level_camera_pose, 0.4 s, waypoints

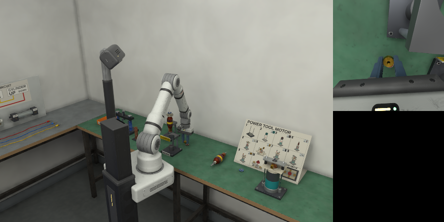R 111 1050 1937, -1 100 1, -87 -1 49, 24. Base. Camera 1899, -1 38 92, 100 3 0
R528762734499600501413499549024 B500500500

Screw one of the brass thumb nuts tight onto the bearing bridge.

R554750710500600500408500539000
